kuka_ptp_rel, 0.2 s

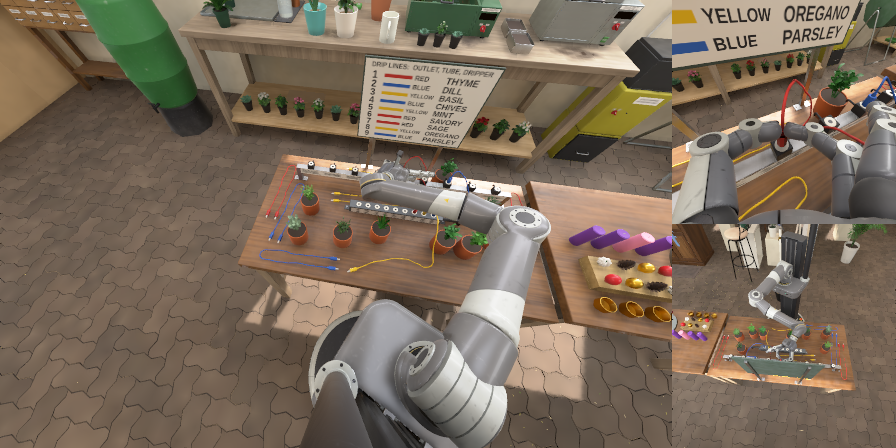R joints 9 91 74 103 59 -114 54, 700 340 149, 90 -8 -42, -7 -100 2, 2, tips 0 -15 158, 30 111 168, 0 10 160, -30 113 167. Torso joints 745. Base. Head 35 61. Camera -6 194 857, 40 28 -87, 57 -82 0

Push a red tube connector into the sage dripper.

PTP_REL {A1 -0.13, A2 0.25, A3 -0.35, A4 -0.05, A5 -0.23, A6 -0.02, A7 0.33}
GRIP(0.0)
SET_thumb({thumb_x 0.0, thumb_y 1.0, thumb_z -0.4})
SET_index({index_x 0.0, index_y -1.9, index_z 1.3})
SET_middle({middle_x 0.0, middle_y -2.8, middle_z -1.4})
SET_ring({ring_x 0.0, ring_y -1.2, ring_z 1.3})
